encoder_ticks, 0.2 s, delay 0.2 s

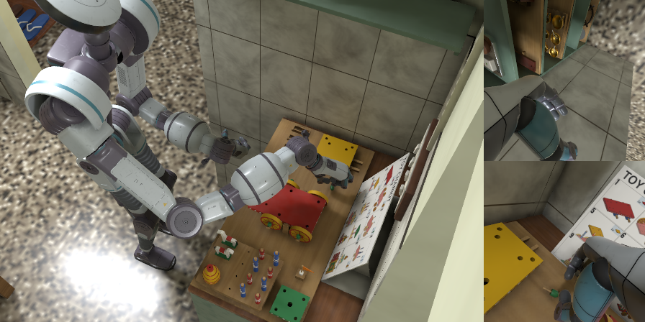R joints 57 14 -58 81 17 -70 47, 797 65 896, 6 0 -100, 99 12 6, 10, tips 24 36 133, 26 80 136, 9 54 92. L joints -4 2 -17 106 132 99 156, 332 275 711, -44 83 -34, -71 -9 70, 56, tips 22 -19 153, 30 -96 155, 6 -96 154. Torso joints 557. Base. Camera 834 -949 2585, -19 50 -84, 95 31 -3
2701,2207,1392,2966,2246,1249,2585,10,24,36,133,26,80,136,9,54,92,2001,2075,1858,3258,3555,3180,3827,56,22,-19,153,30,-96,155,6,-96,154,557,0,0,2048

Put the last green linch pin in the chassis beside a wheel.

2686,2220,1413,2968,2281,1288,2575,11,24,36,133,26,81,136,9,54,92,2001,2075,1857,3258,3554,3180,3827,56,22,-20,153,30,-96,155,6,-96,154,557,0,0,2048
